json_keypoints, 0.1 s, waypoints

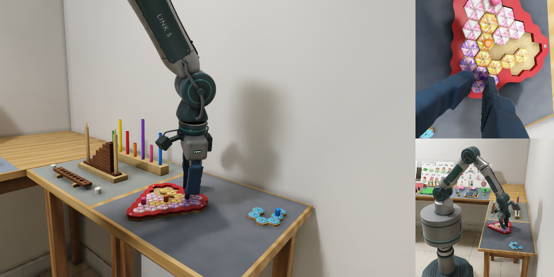R 517 -224 50, 18 10 -98, 77 61 20, 18. Camera -40 -505 307, 90 39 -21, 40 -91 5
{"arm": {"points": [495.3, -235.9, 167.3, 502.1, -235.3, 46.0, 531.4, -212.0, 53.8]}}

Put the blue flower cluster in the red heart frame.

{"arm": {"points": [513.0, -327.4, 175.7, 519.1, -324.0, 54.4, 545.8, -297.8, 62.5]}}
